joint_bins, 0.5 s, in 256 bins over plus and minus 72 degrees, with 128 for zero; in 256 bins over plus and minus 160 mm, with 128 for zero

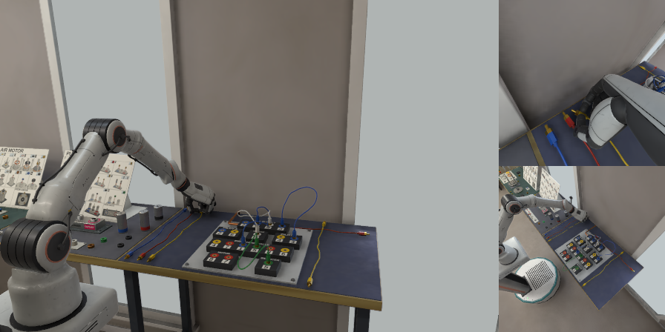R joints -1 47 79 136 -33 -64, 862 -52 850, 28 17 -94, 52 -85 0, 0, tips 25 52 154, 27 78 156, 9 62 97, -14 57 87, -30 57 78. Torso joints 500. Base. Camera -541 -717 1477, 92 28 -26, 29 -96 -2

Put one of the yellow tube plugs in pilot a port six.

129 123 130 134 123 119 0 127 115 137 125 140 138 128 128 124 128 129 124 127 130 123 128 128 128 128
